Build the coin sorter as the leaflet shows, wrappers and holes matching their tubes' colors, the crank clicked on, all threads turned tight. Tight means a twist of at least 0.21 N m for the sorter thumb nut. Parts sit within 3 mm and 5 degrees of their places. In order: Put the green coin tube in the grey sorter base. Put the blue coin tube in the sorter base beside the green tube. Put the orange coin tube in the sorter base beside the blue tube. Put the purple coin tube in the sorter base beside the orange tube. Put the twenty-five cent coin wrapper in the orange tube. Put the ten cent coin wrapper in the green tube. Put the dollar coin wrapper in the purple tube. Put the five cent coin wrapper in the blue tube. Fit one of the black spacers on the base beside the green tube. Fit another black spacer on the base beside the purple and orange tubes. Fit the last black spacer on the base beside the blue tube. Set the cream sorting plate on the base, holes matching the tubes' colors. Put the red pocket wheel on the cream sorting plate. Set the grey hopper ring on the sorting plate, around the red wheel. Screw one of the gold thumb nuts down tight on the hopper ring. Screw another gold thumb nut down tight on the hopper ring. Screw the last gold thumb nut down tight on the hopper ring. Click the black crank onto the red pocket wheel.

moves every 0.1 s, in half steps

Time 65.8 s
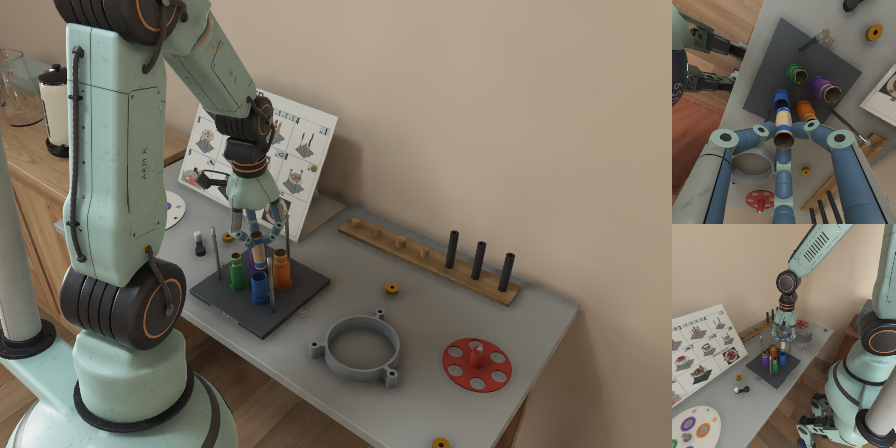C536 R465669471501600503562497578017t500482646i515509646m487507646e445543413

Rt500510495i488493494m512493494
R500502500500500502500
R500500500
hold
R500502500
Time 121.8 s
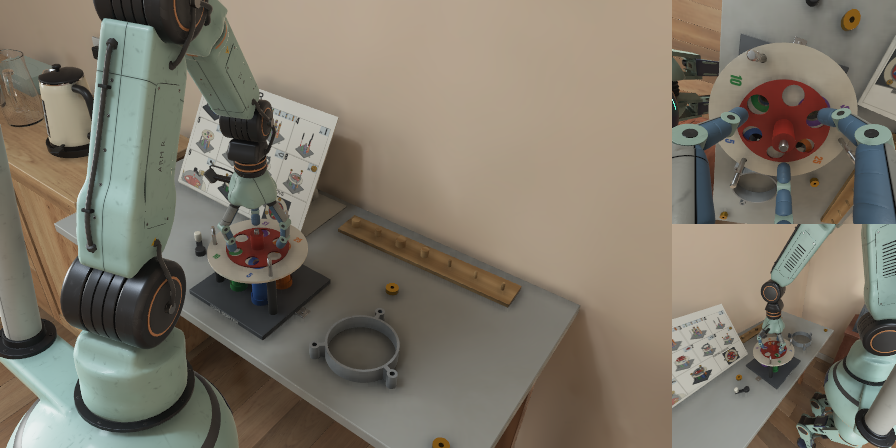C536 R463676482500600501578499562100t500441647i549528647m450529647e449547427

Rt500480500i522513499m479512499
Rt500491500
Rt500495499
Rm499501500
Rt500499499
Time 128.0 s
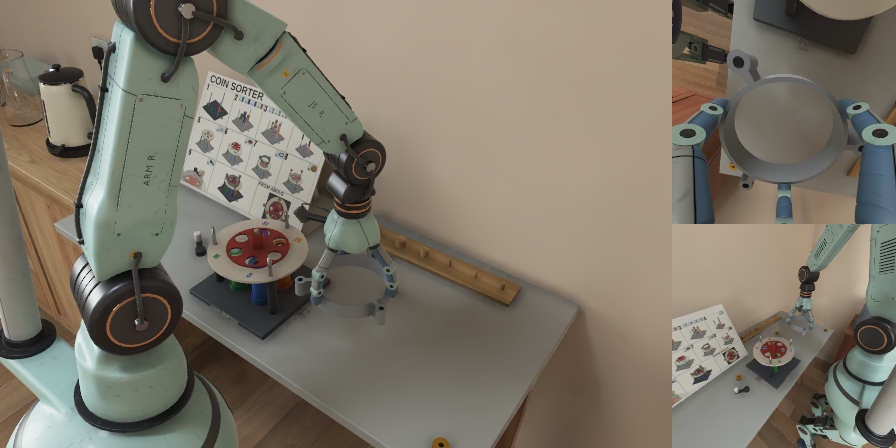C536 R508669446501600500578499563130t500427648i562536647m436537647e457545413

R415450570500510502500t500524502m533479502
R408462578500510502500
R404468581500510502500
R404470581500510502500
R402470581500510502500
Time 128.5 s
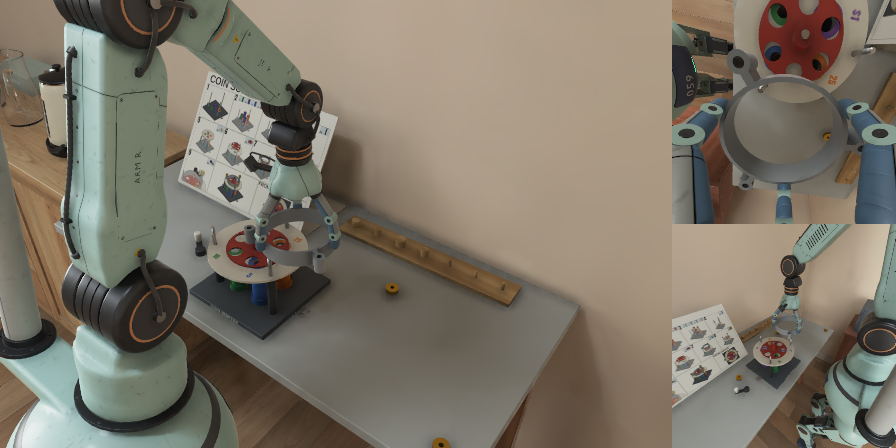C536 R483659466502600499583499555130t500427647i562536647m436537647e446542409

R404472579502510502500
R411488574502510502500
R421506567502510502500
R450530543i469480501m532478502
R478540518
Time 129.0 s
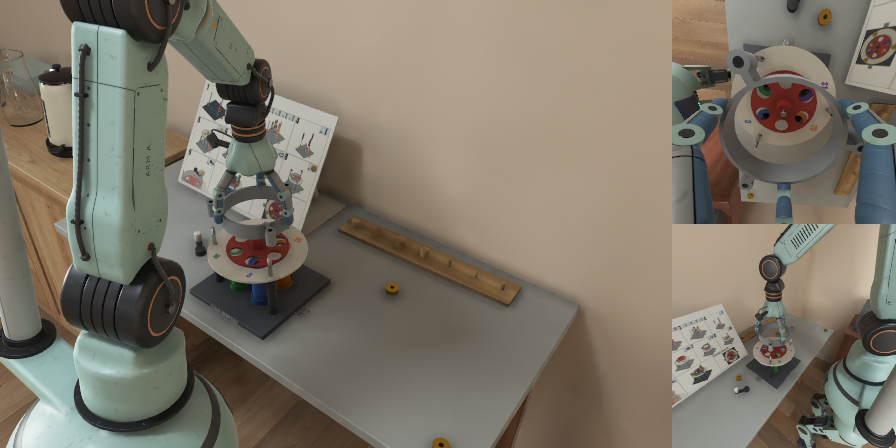C536 R464660482501600499587499549130t500426647i562536647m436537647e445543415

R494530503
R498510502
hold
hold
R500508500
R500518500
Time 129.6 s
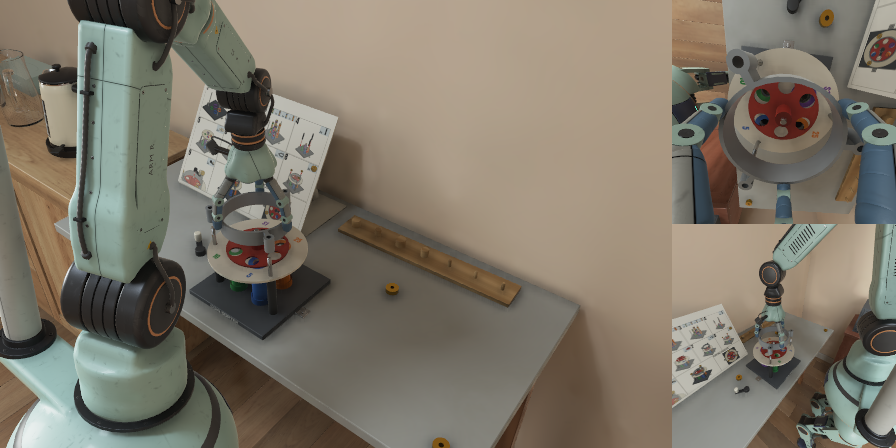C536 R463663482501600500587499549130t500426647i562536647m436537647e446544418

R500520502
R498518502
R498516500
R500514498
R500514500
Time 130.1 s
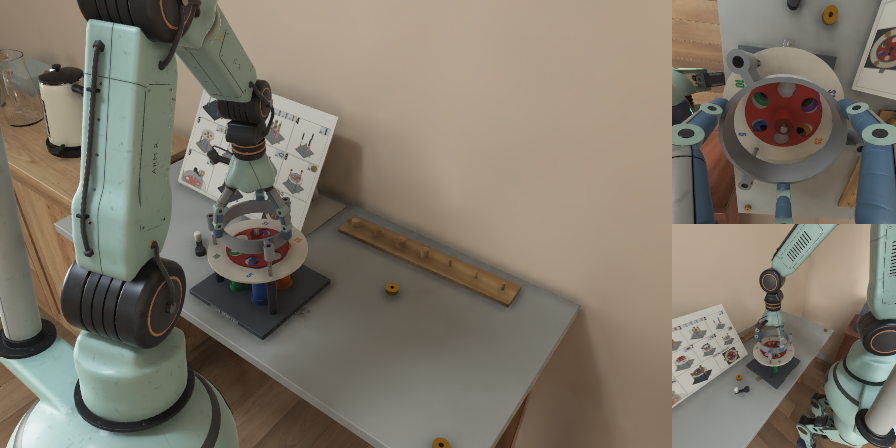C536 R463668482501600500587499549130t500426647i562536647m436536647e447545421

R500516502
R500510500
hold
hold
R500508500
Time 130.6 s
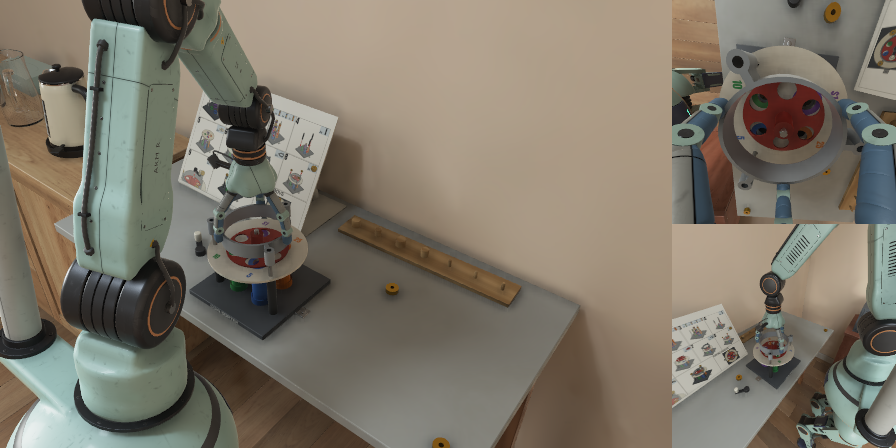C536 R463670482501600500587499549130t500426647i562536647m435536647e447546423

R500518500t499524503i470480502m533479502
R502526500
R502530500
R500526500
R500520500
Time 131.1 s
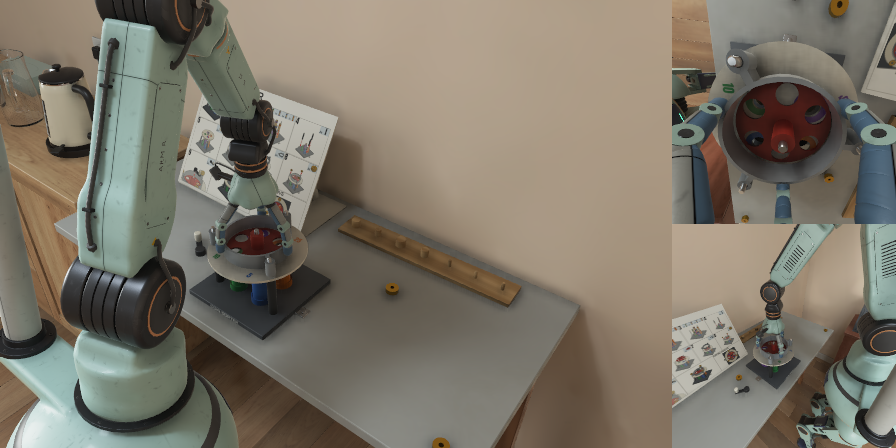C536 R463677482500600500587500549130t500426647i562535648m435536647e449548427

R500510500t499524503i471479501
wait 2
Rt499512502i485490502m517490503
Rt500501500i500501500m500500501
Rt500498500i502501500m498501500
Rt500496500i503502500m497502500
Rt500493500i506504500m496503500
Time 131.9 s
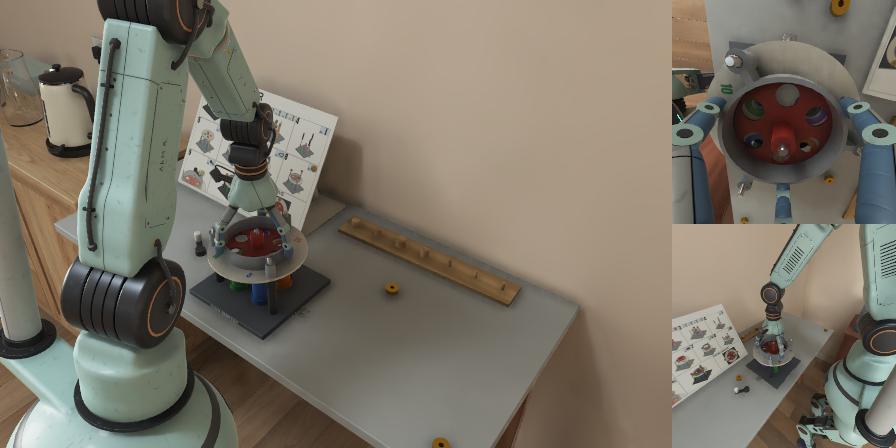C536 R463678482500600500587500549136t500422647i565537647m433537647e449548428

Ri506504500m496503500
Rt500498500
hold
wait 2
R500496500
R500492500
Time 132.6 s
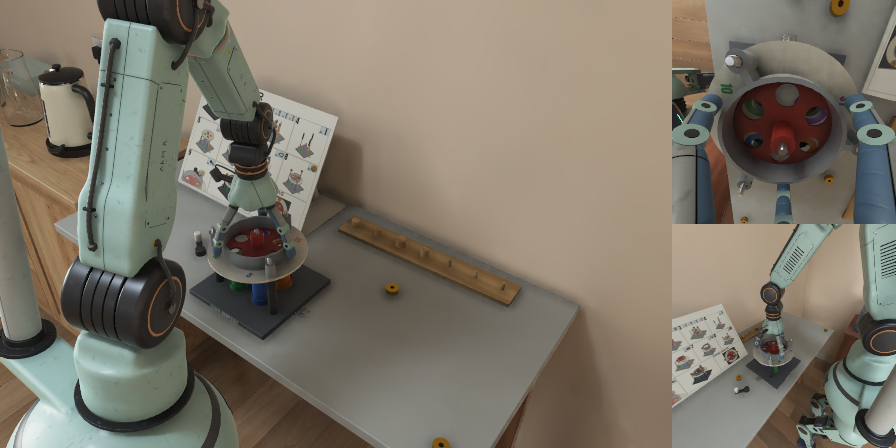C536 R463678482501600500587500549142t500418647i571541647m429540647e449548428

R500484500
R500472500
R500474500m500501500
R500488500
hold
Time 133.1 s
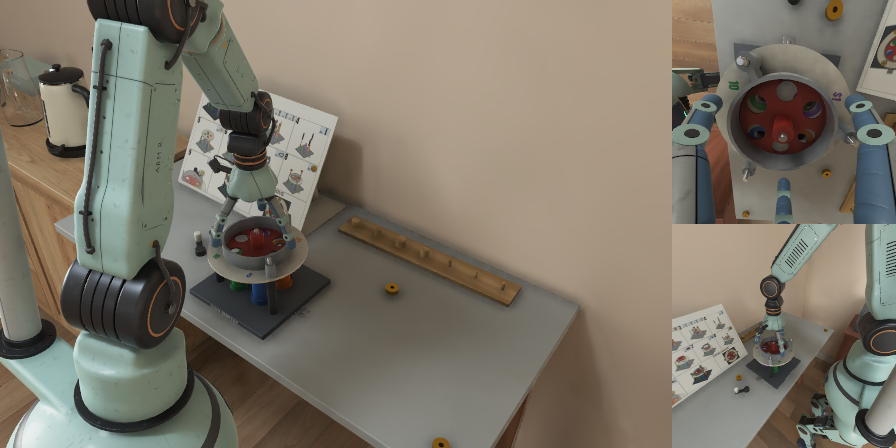C536 R463673482501600500587499549142t500418647i571541647m428541647e448546424

hold
hold
R498478500t500512500i490494500m511494500
R495454506500496500500
R483440527500484500500t500511499i492495499m509495499
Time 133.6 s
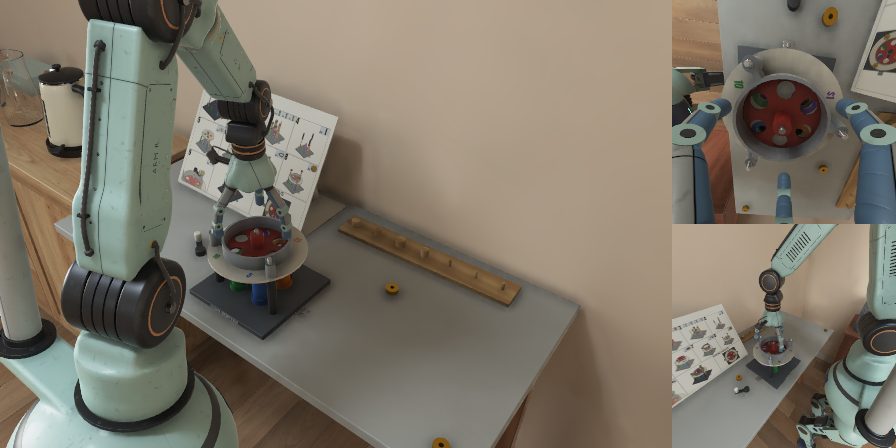C536 R463666483501600500586499551126t500429647i561535648m439536647e447545421

R467442551500468500500t500507500i492496499m508495499
R453476576500454502500t500506500i491495499m509494499
R443516591500446502500t500505500i491495500m510494500
R443542595500444500500t500506500i490494500m511494500
R445550589500446500500t500507500i490494500m511494500
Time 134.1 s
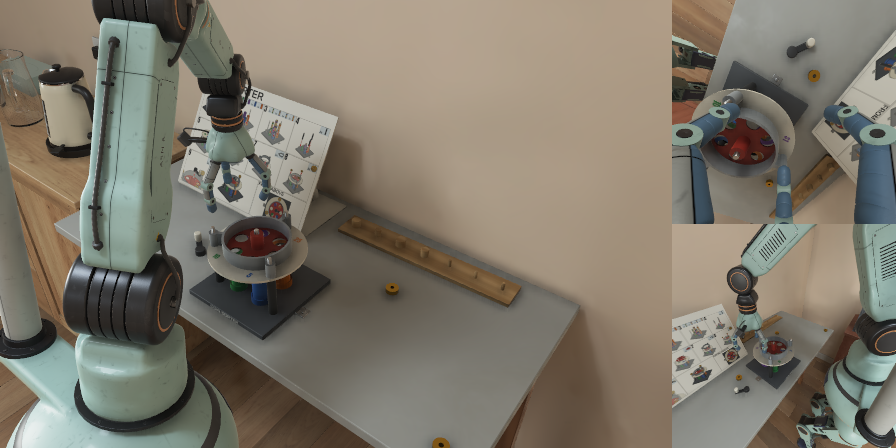C536 R449666505501600500555500584099t500438647i549528647m452528646e445550433

R450560578500452502500t500508500i490494500m511494500
R458568566502460502500t500508500i490494500m511494500
R467576551502470502500t500508500i490494500m510494500
R476580538502478500500t500508500i490494500m510494500
R486580523502486500500t500508500i489494500m510494500
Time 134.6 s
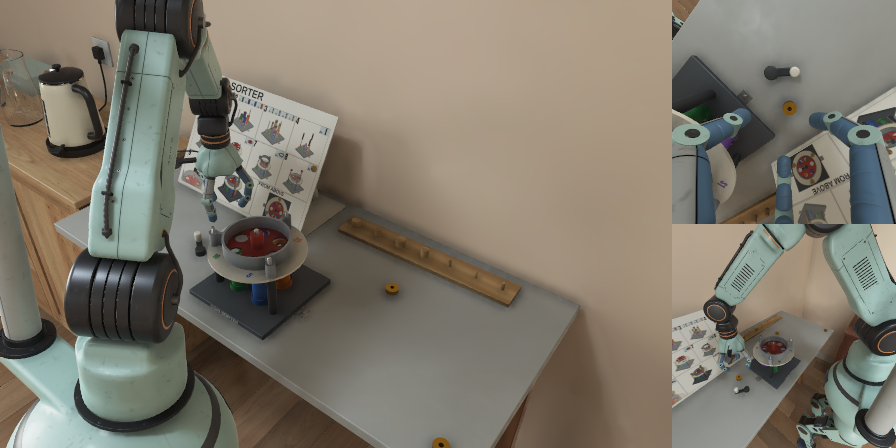C536 R439685520500600499527501596067t500451647i534519647m468519647e442563454

R493576511502492500500t500512500i491495500m504498500
R497566506502496500500t500512500i495497500m504498500
R500548502t500512500i497498500m503498500
R500526500t500502499i496498499m504498499
Rt500508498i487493496m513492496
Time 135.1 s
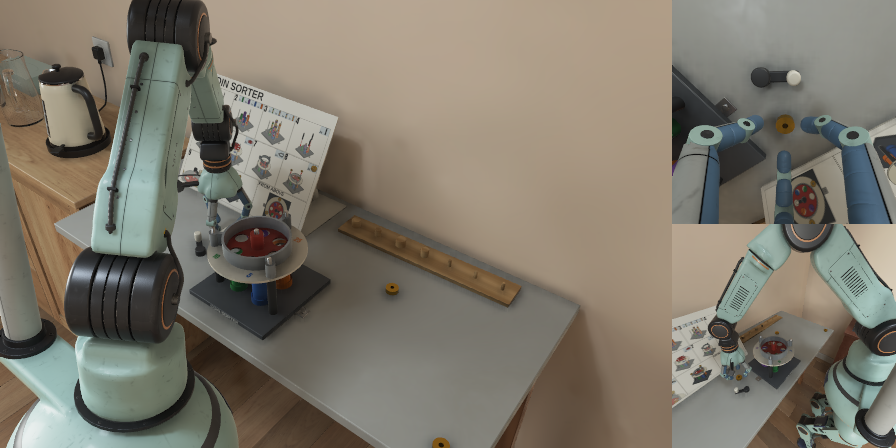C536 R438698521500600500524500597047t500465646i525515646m474515646e441571462

Rt500503499i497498499m502498499
Rt500511498i490494496m510494497
R500504500t500502501i500500502m500500502
R504518504t500502501
R505532507t500501502i501500503m500500503
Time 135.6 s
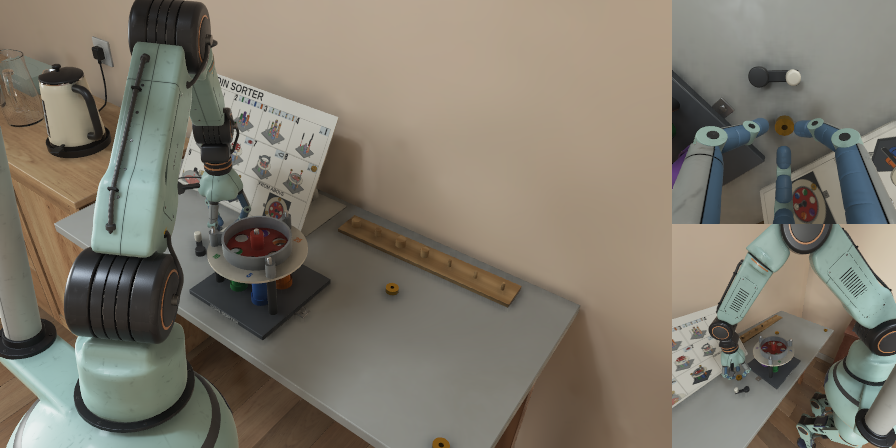C536 R439701521500600500524500597032t500472646i519511646m480511646e441572463

R504538504t500503501i498499501m502499501
R502534502t500504500i496498500m504498500
R500520500t500505500i495497500m505497500
Rt500505500i498499500m505498500
Rt500505500i501500500m500501500
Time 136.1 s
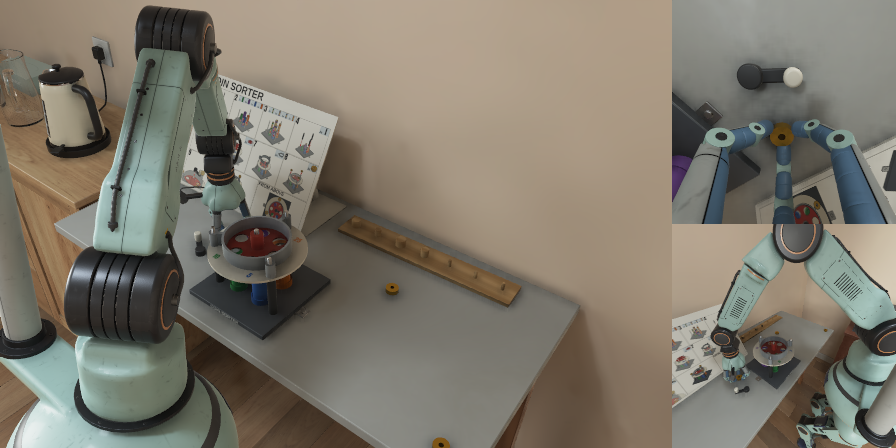C536 R439707522500600500524500597024t500478647i516509647m483509648e442576467

Rt500503499i495497498m505497498
R500502500t500507497i488493494m511493494
Rt500511494i482490490m517489490
Rt500512494i482490490m518490490
hold
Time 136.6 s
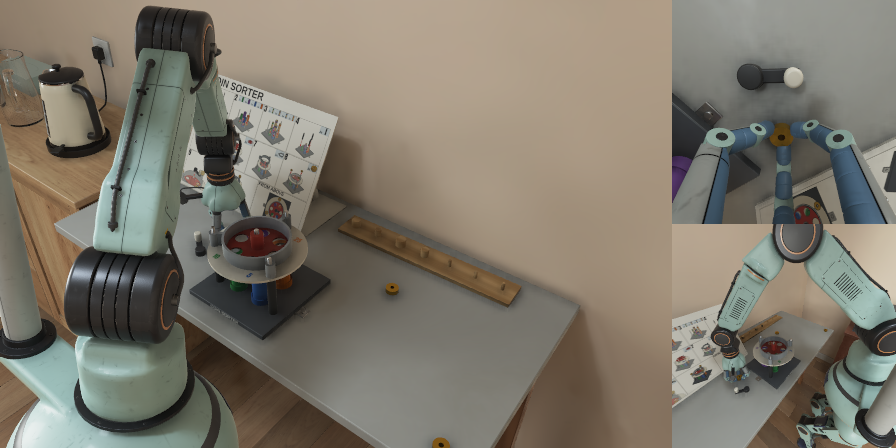C536 R439707522500600500524500597021t500479646i515508646m485509646e442576467

R500496500i483491491
R500476500m517490491
R500452500500498500500i483492491
R500420498500496500500
R498396496500490502500
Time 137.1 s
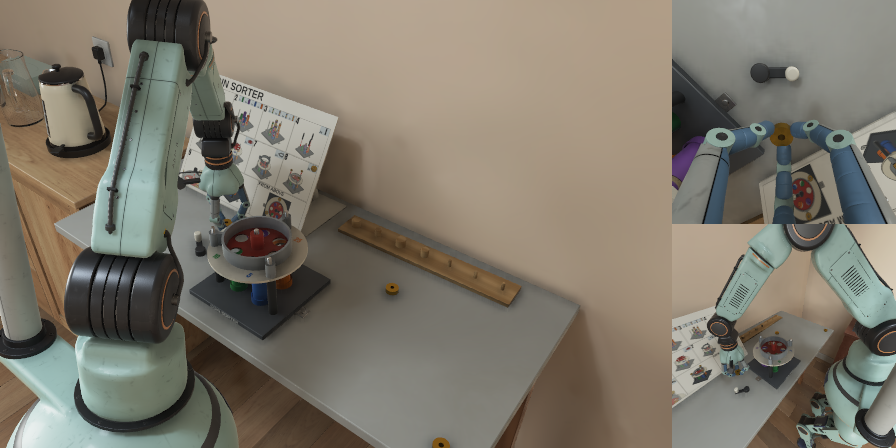C536 R439694522500600500522500598021t500479646i515508646m485509647e442570462

R500398484500464502500
R503414472500434500500
R503440466498420500500
R501462466498416500500
R501474464500414500500
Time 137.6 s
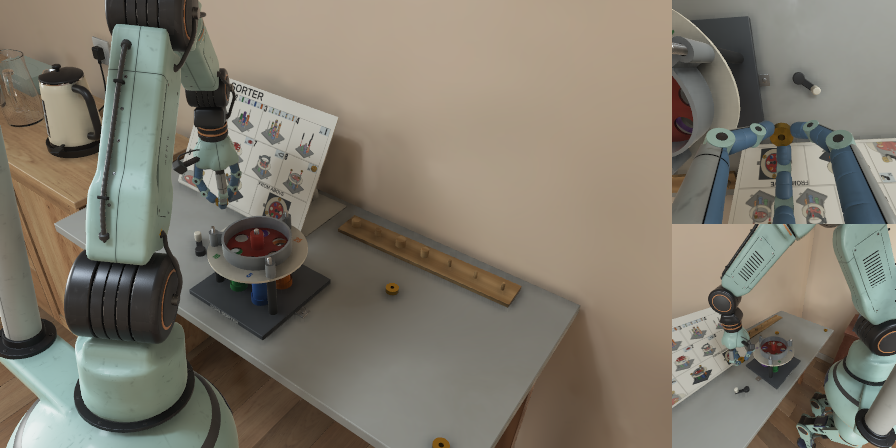C536 R439676513500600500458500591021t500479646i515508646m485509647e442558448

R501478464500410500500
R501478464500412500500
R501478464500410500500
R502478462500412500500
R502480462498414500500
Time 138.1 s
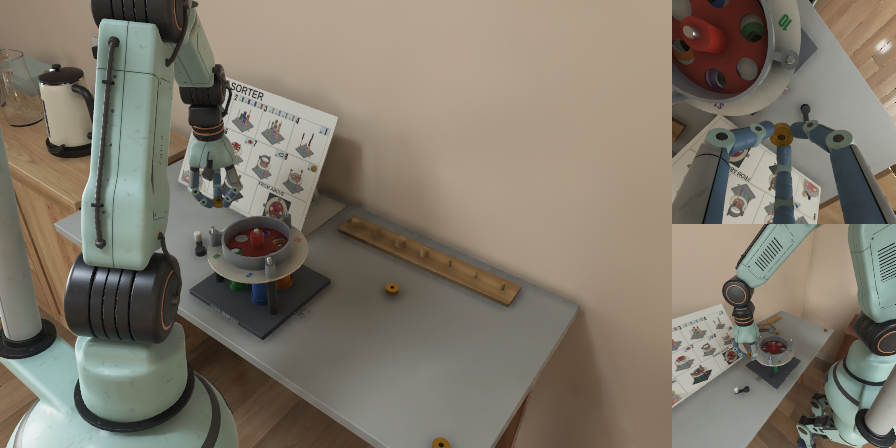C536 R440670505500600501407499538021t500479646i515508646m485509647e442551437

R502480462498410500500
R501480464500412500500
R501478466500414500500
R501478464500412500500
R501480464500412500500
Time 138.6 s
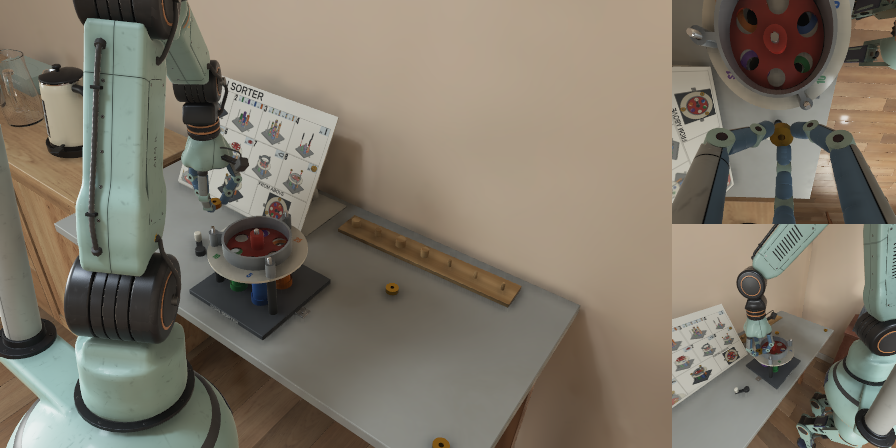C536 R441664493500600500414500449021t500479646i515508646m485509647e442547427

R503480464500412500500
R502478462500412500500
R501482464498416500500
R501498472498432500500
R502514482500452500500
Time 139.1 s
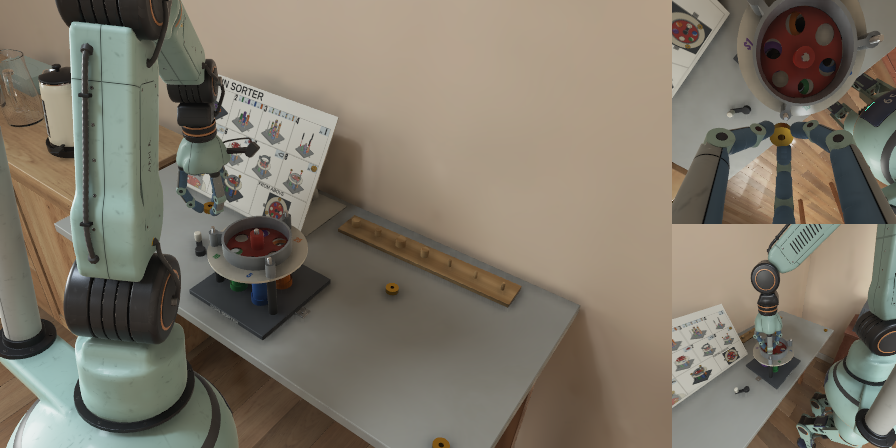C536 R441661485500600500469500405021t500479646i515508646m485509647e442543417

R501514490500474500500
hold
hold
hold
R500512500
R500522500
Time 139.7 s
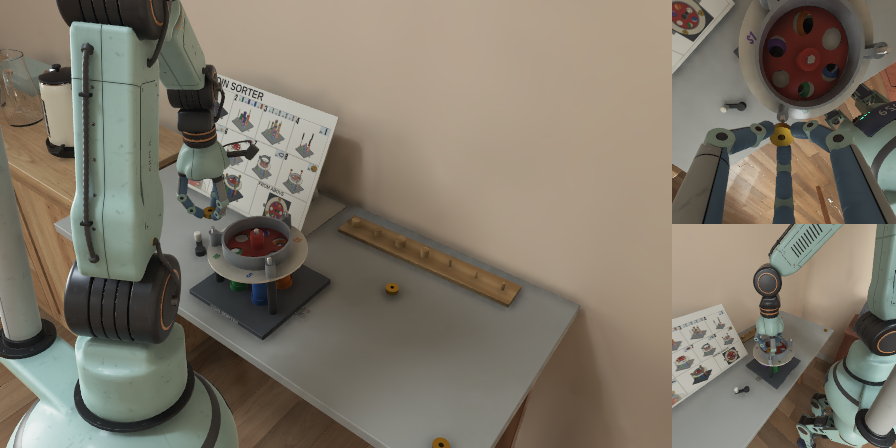C536 R441663484500600500476500403021t500479646i515508646m485509647e442544418

R502526500
R502524500
R500520498
R500514500
R500508500
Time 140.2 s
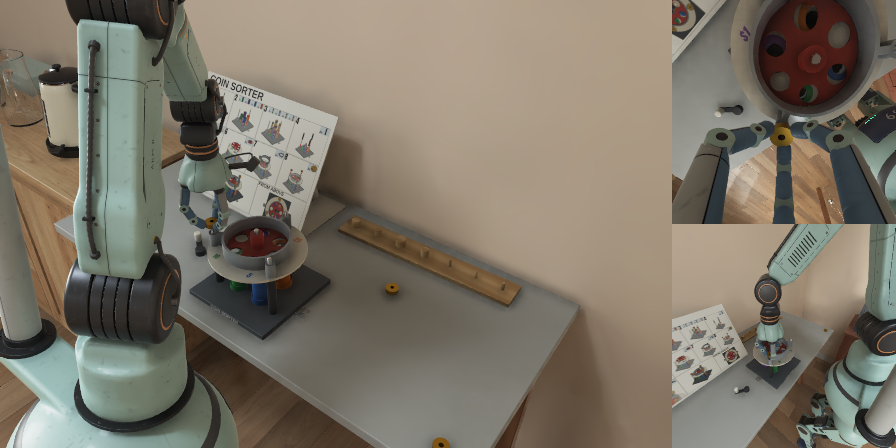C536 R441669484500600500476500403021t500479646i515508646m485509647e442545422

hold
hold
R500504500t500514493i480491489m519488488
R500506500t500516493i479490488m521487487
R500506500i478489487m522487486
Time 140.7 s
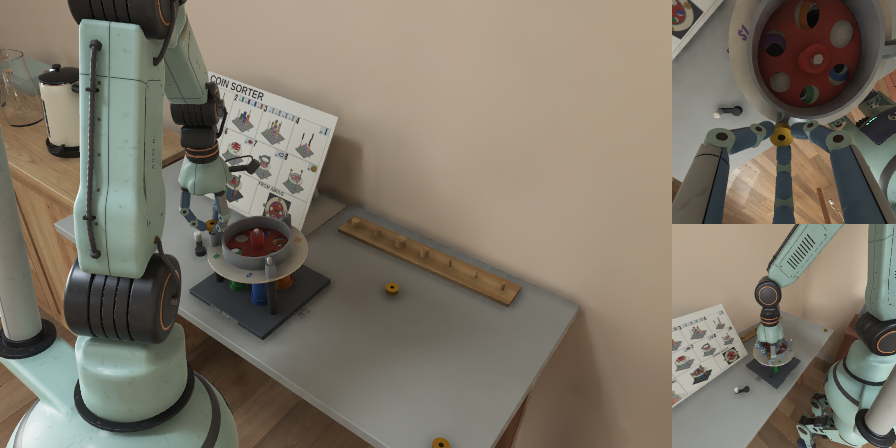C536 R441671484500600500476500403020t500479646i514509646m485509647e442545423

R500504500500508500500
R498502500500548500500
R498502502500592500500
R498502502500616500500
R498502504500620500500
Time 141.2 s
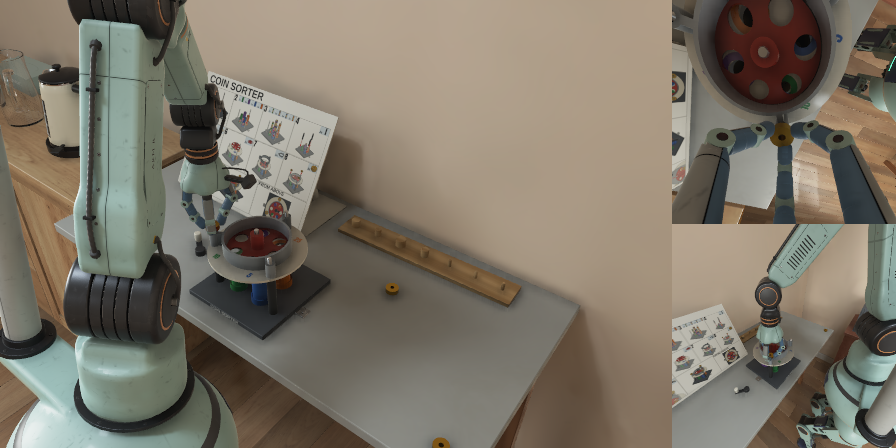C536 R441671484500600500420500440020t500480646i514509646m486510646e442545423

R500502504500620500500t500516492m520485486
R500502504500620500500
R502502504500618500500
R502502504500618500500
R502502504500618500500
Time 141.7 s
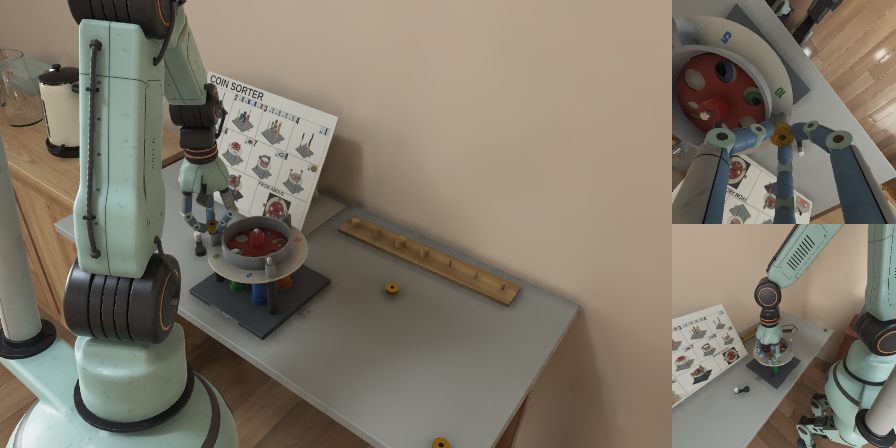C536 R441671484500600501411500545020t500480646i514509646m486509646e442545424

R504502504500620500500
R504502504500618500500m519485487
R504502504500620500500
R506502503500618500500
R506502503500616500500
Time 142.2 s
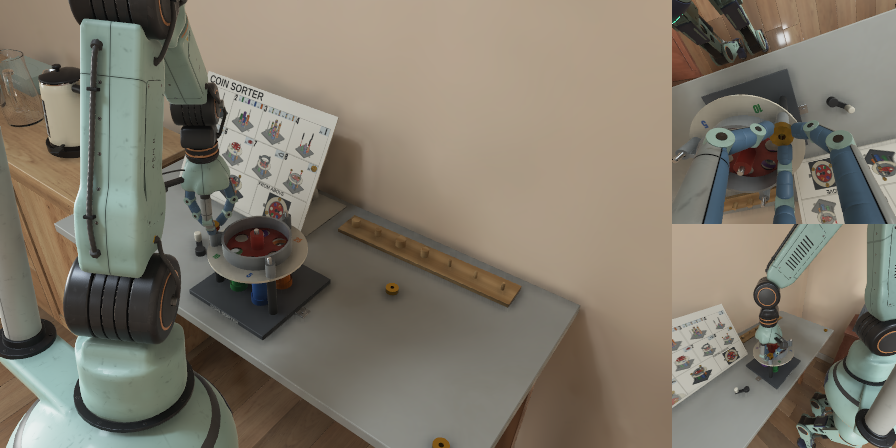C536 R441671485501600501500499600019t500479646i514509646m487509646e442546424

R504502500500618500500i479488487m517485488
R504502500500620500500
R504502498500618500500
R504502498500616498500
R502502498500618498500
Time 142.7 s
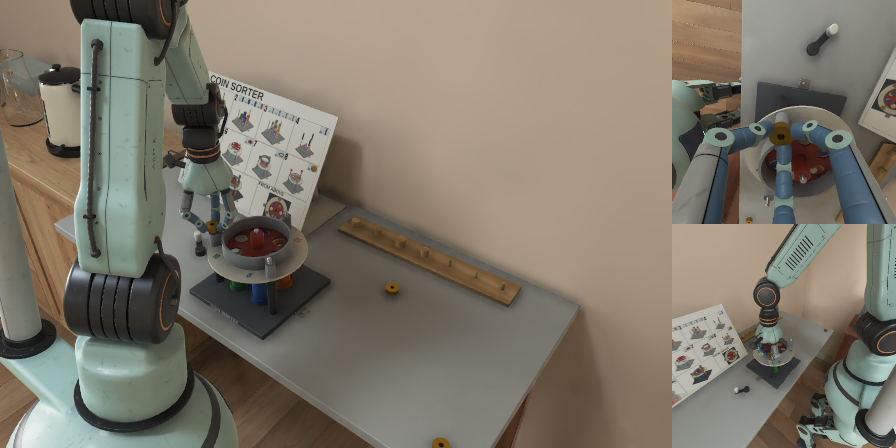C536 R442671485501600500589499545019t500478646i514508646m486508646e442546424

R502502498500618500500
R502502496502620500500
R500502498500618500500
R500502498500616500500i481488488
R498502498500618498500
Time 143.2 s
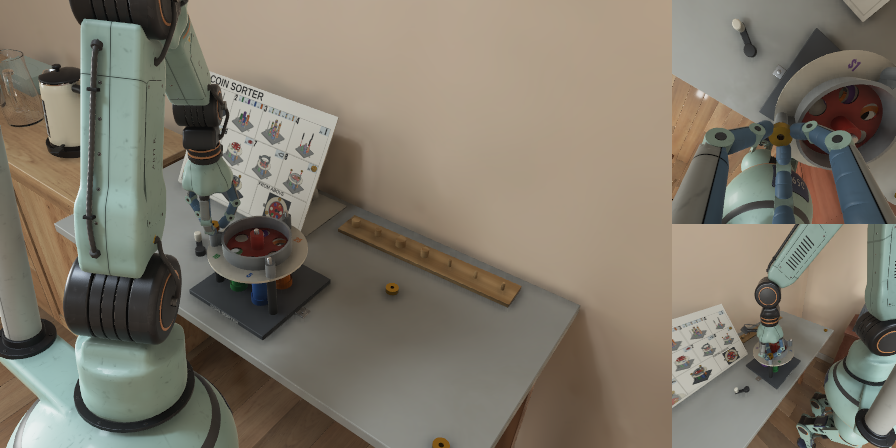C536 R442671484500600500586500448019t500478646i513508646m486508646e443546424

R498502500500618498500
R498502500500610500500
R500502500500568500500
R500502502500526500500
hold
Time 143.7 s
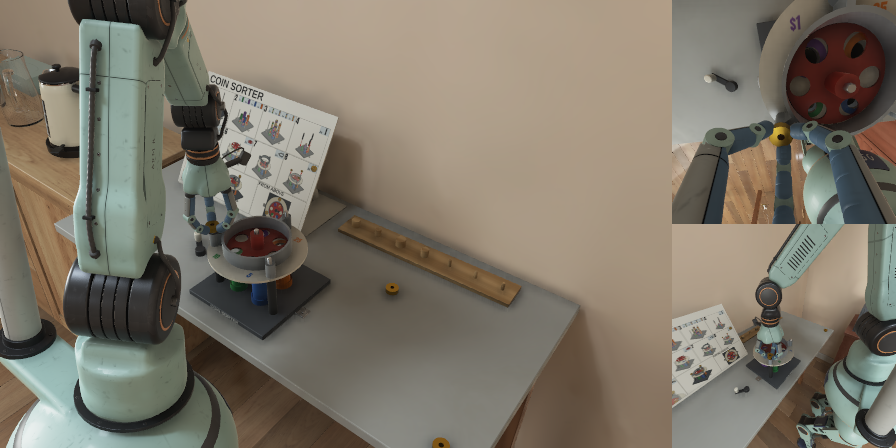C536 R442671483500600500527500404019t500479646i513508646m486508646e443545423

hold
R500502502500496500500t500513494i486490491m514489491
R502502502500492500500t500505499i495496498m505496498
R502502502500492500500t500499500i501500500m499500500
R500502502500484500500t500497500i503501500m498501500
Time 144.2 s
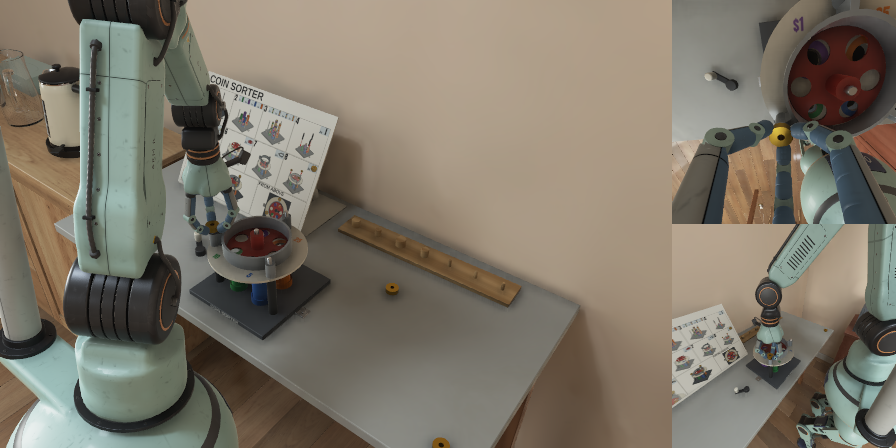C536 R442671484500600500531500405023t500477646i514510646m484509647e443545423

R500502502500446500500t500496500i503501500m497502500
R500502502500404500500
R500500500500386500500t500499500
R500500500500382500500t500502500
R500500500500382500500t500502500i504502500m497502500
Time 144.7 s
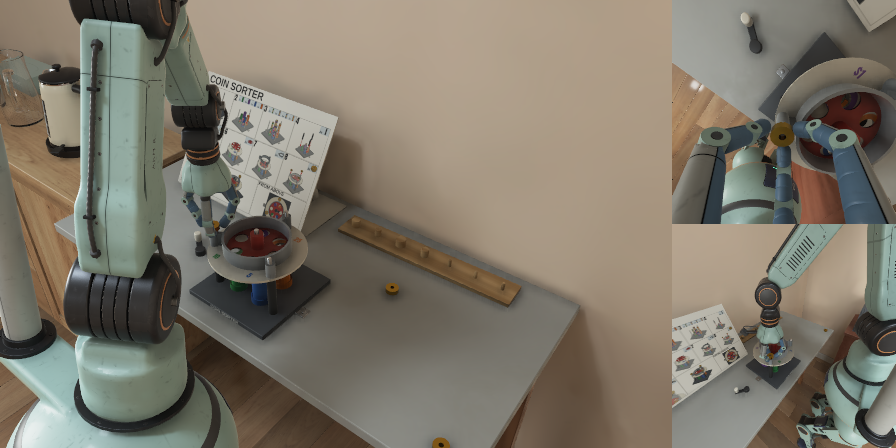C536 R442671484500600500594500467028t500475646i517511647m481511647e442546424

R500500502500382500500i504502500
R500498502500382500500i504502500m498501500
R500498500500382500500i502501500
R500500500500382500500t500499500
R500500502500382500500
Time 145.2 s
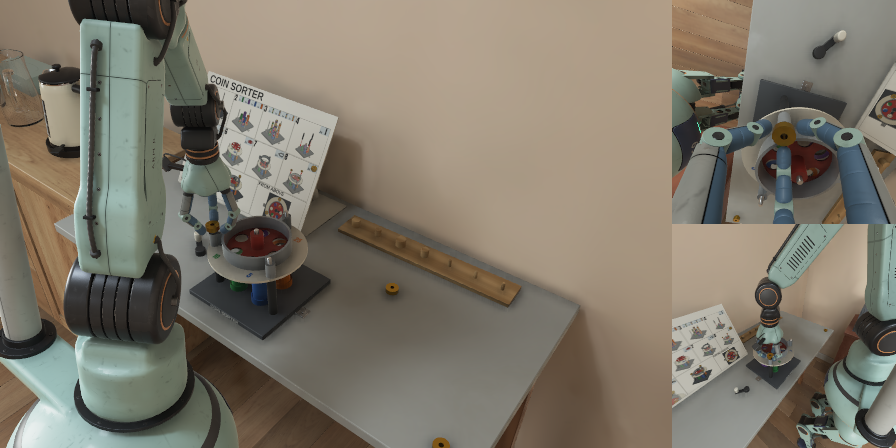C536 R442671484501600500572499570033t500476646i521513647m479512647e442545424

R500500502500384500500
R500500500500382500500m499501500
R500500500500384500500
R500500500500384500500
R500500500498384500500
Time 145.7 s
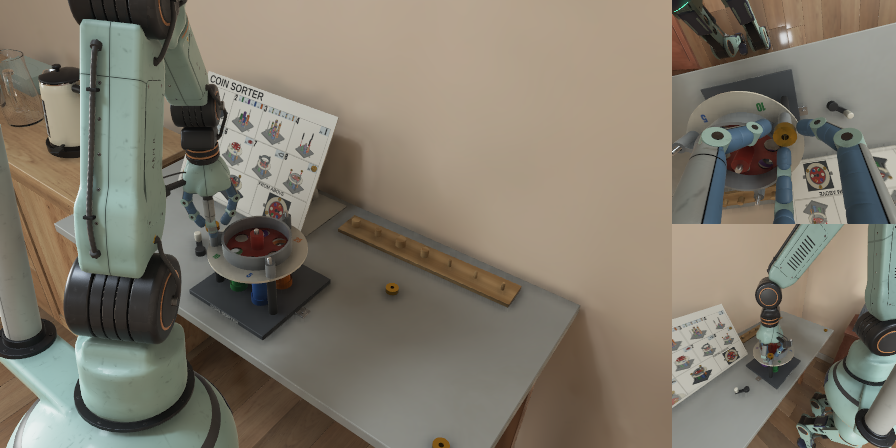C536 R442671484501600501470499595034t500475646i521513647m478513647e442545423

R500500500498382500500
R498500502500382500500
R500500500500384500500
R500500500500384500500
R500500500500384500500
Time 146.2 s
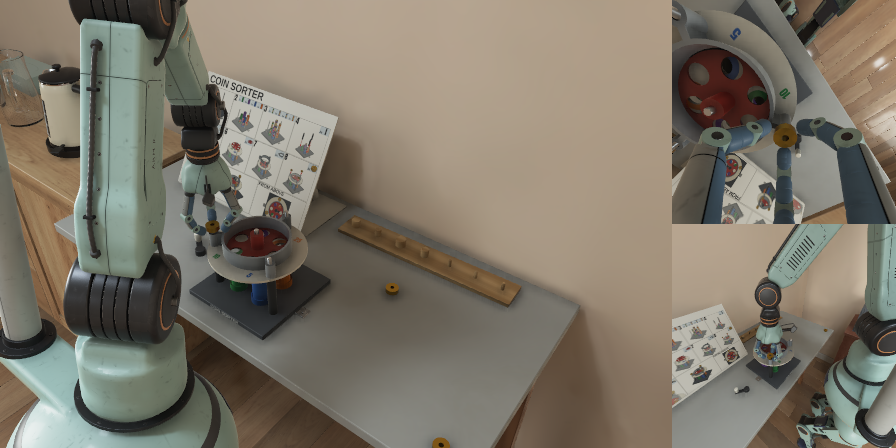C536 R441671484500600501401500516034t500475646i521513647m478513647e442545424

R500500500500382500500
R500500500500382500500
R500500500500382500500
R500500500500380500500
R500500500500382500500
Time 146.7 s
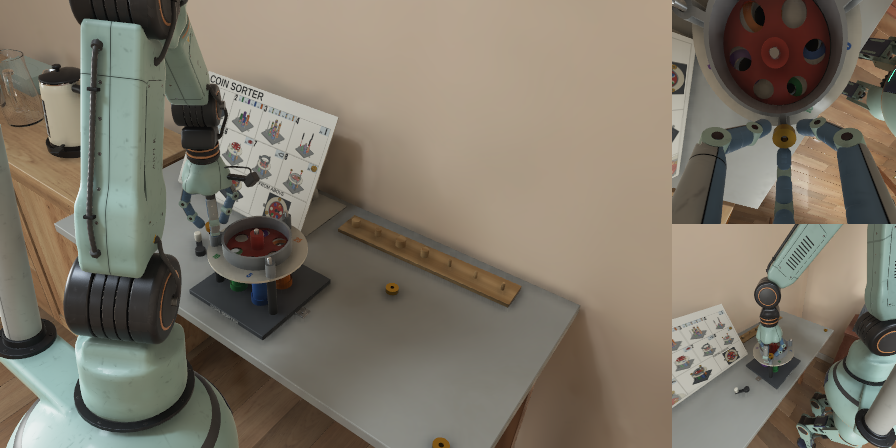C536 R441671484500600500433500425034t500475646i521513647m478513647e442546424

R500500500500392500500
R500500500500432500500
R500500500500476500500
hold
hold
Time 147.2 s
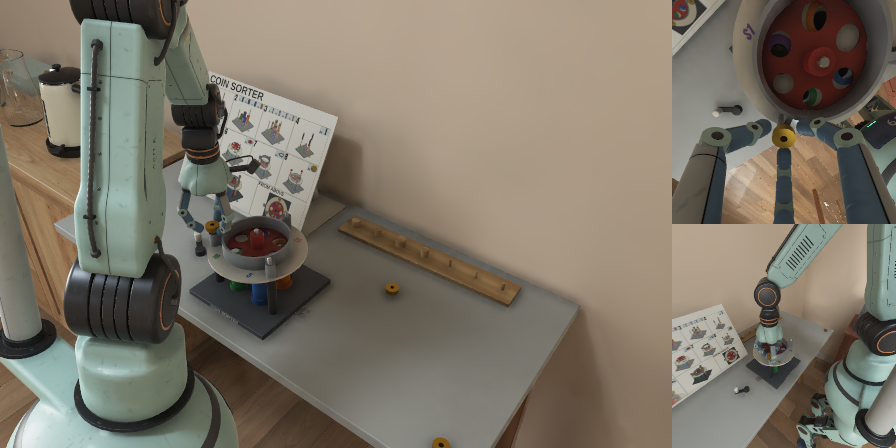C536 R441671484500600500480500402034t500475646i521513647m478513647e442546424

R500500500502504500500t500505500i496497500m505497500
R500500500500508500500t500510500m509495500
R500500500500508500500t500504500i496497500m504497500
R500500500500514500500t500499500i496498500m501500500
R500500498500554500500t500499500i496498500
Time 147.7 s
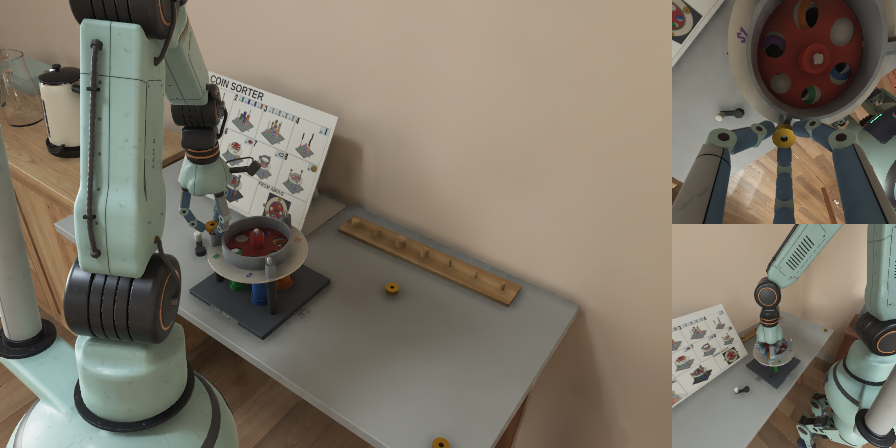C536 R441671484500600500467500405025t500479647i517509647m482511647e442546424

R502500500500594500500t500504499i497499499m505497498
R500500500500612500500t500510497i490495495m512492495
R500500502500618500500t500514494i483492490m519488490
R500500502500616500500t500515492i479490487m521486487
R500500502500618500500
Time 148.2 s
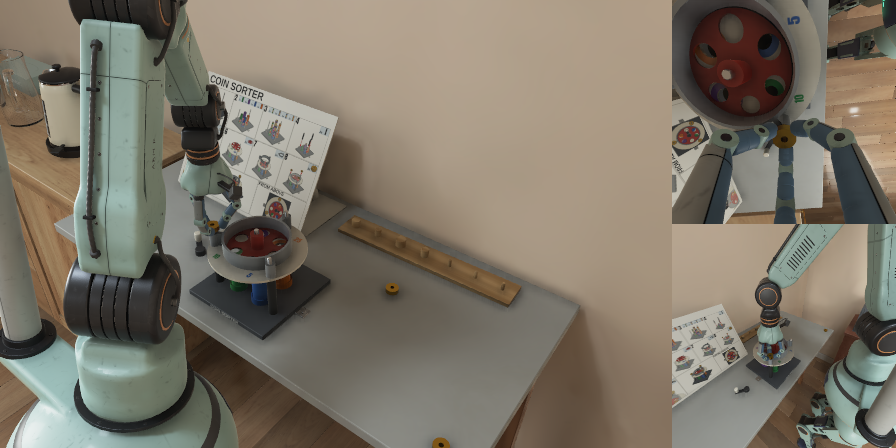C536 R442671484500600501402500481020t500483646i517507646m485512647e442546424

R500500502500616500500i479492488m520485487
R500500502500618500500
R500498502500618500500
R502498502500618500500
R502500502500620500500
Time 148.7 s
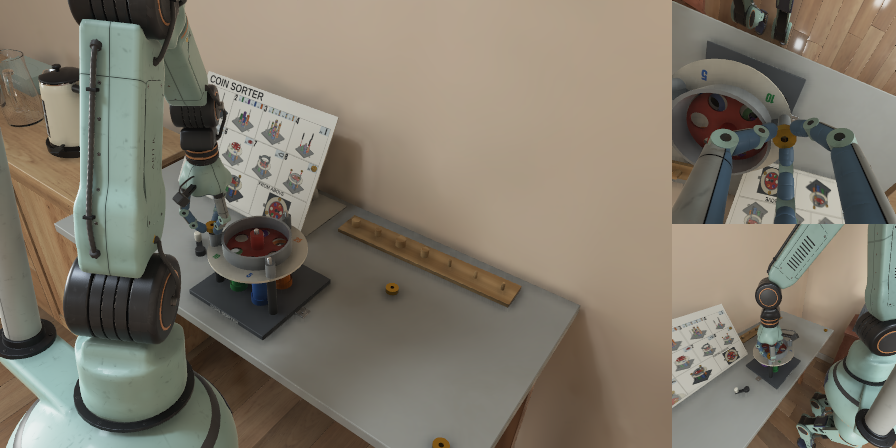C536 R441671484500600501431500572020t500483646i517507646m485512647e442545424

R502500502500618500500
R502498502500616500500
R504498502500618500500i478494488m518484488
R504500502500618500500
R504500502500616500500
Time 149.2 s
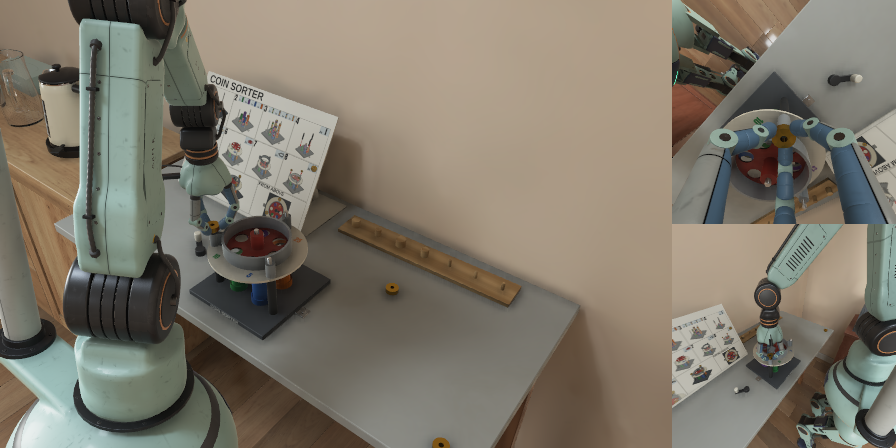C536 R441672484501600500544500590020t500482646i517506646m485511646e442546424

R504498500500616500500
R504498500500618500500t500515493i478495489m519486488
R504500498500618500500
R504500498500618498500
R502498498500616498500
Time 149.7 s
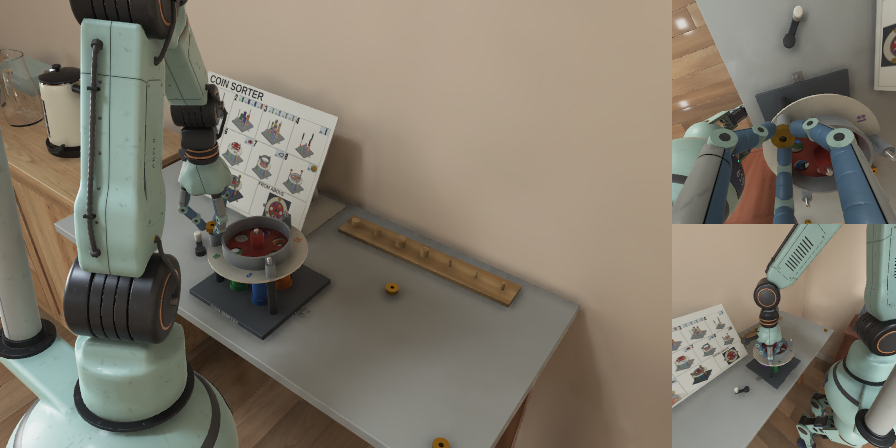C536 R441672485501600500600499501020t500482646i516506646m484510646e442546424

R502498498500618500500
R502500498500620500500
R502500498500618500500i480495490
R500498498500616500500
R500500498500610500500
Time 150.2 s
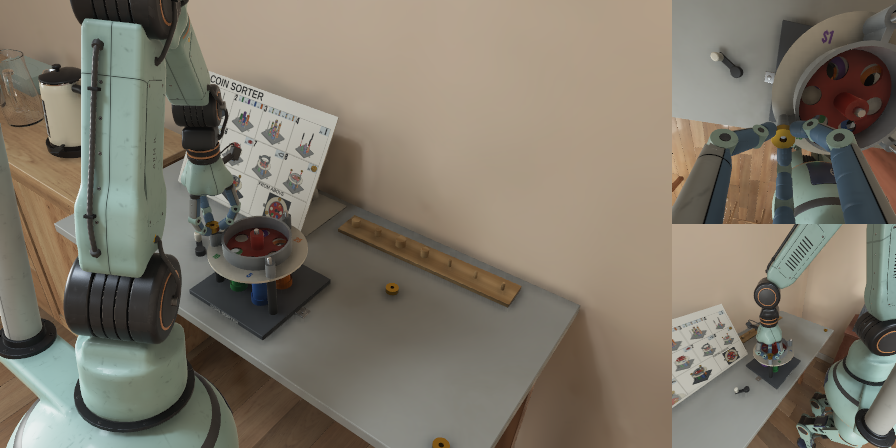C536 R442672484500600500555500416020t500482646i516507646m484510647e443546424

R500500498500568500500
hold
Rt500513494i483496492m518489490
Rt500511495i485497493m516490491
Rt500508497i490498496m512493494
R500498500500498500500t500503499i496499499m504497498
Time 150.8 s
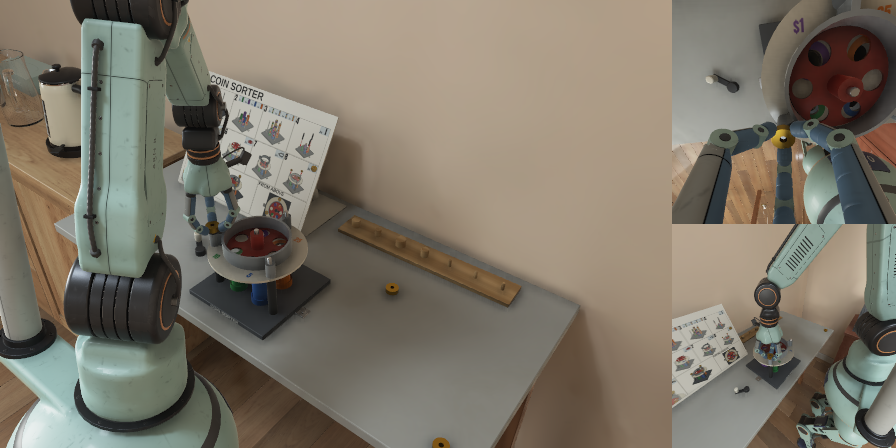C536 R442672484500600500528500404021t500482646i516508646m483510647e443546424

R500500500500496500500t500499500i501500500m499500500
R500500500500494500500t500497500i502501500m498501500
R500500500500484500500t500495500i504502500m497502500
R500500500500446500500
R500500500500406500500t500498500i503502500m497502500
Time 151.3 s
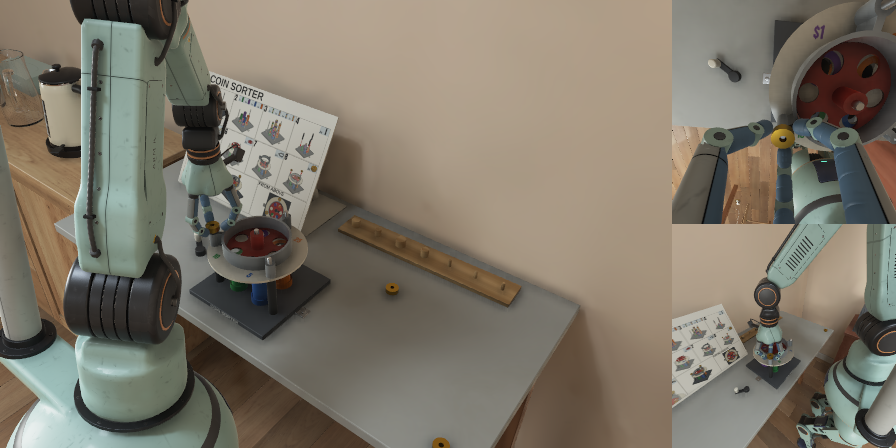C536 R442672484500600500555500417030t500477646i520509646m480512647e443546424

R500500500500388500500t500499500i502502500m498501500
R500500500500384500500t500499500i501502500
R500500500500384500500i501502500
R500500500500382500500
R500500500500382500500
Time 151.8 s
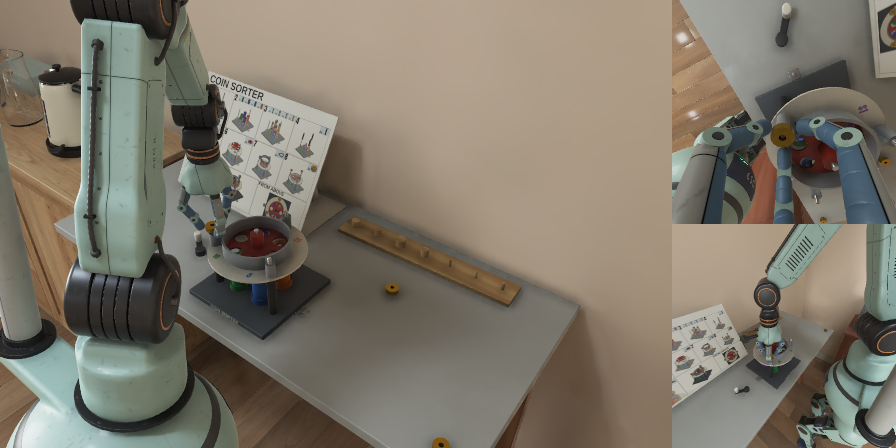C536 R442672484501600500599499511034t500476646i522512646m478513647e442546424

R500500500500384500500
R500500500500382500500m500499499
R500500500500382500500
R500500500500384500500
R500500500500384500500
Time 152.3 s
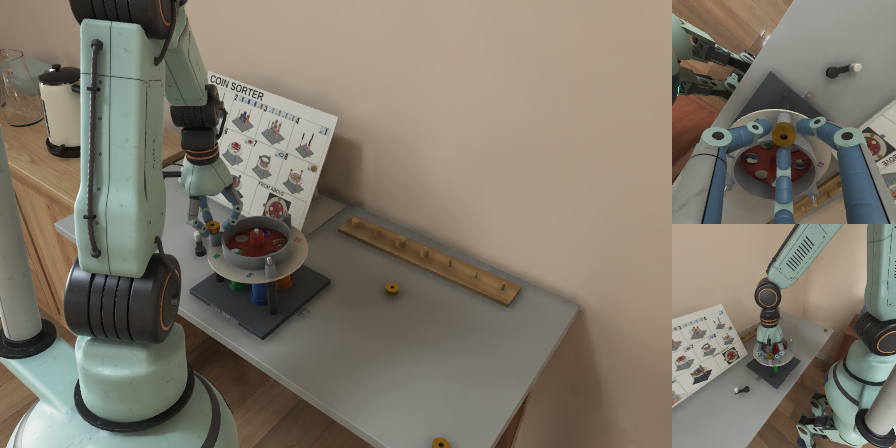C536 R442672484501600501535499593033t500476646i522512646m478512646e442546424

R500500500500382500500
R500500500500382500500
R500500500500384500500
R500500500500384500500
R500500500500384500500
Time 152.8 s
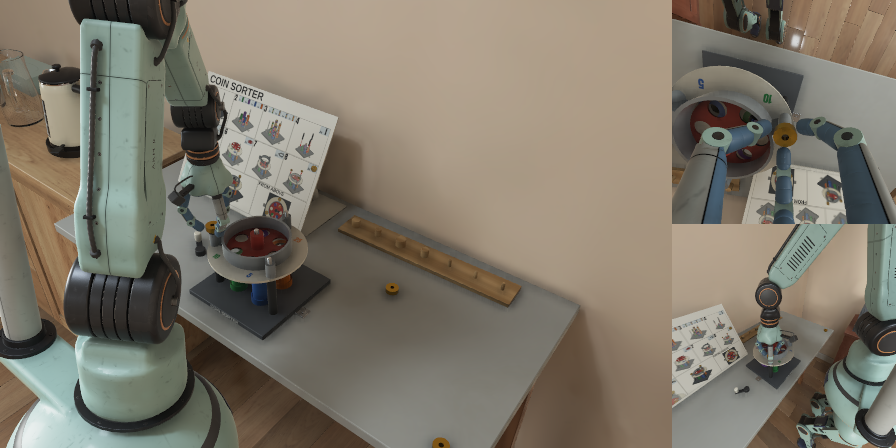C536 R442672484501600501441499580033t500475646i522512646m478512646e442545424

R500500500500384500500
R500500500500382500500
R500500500500382500500
R500500500500384498500
R500500500500384498500
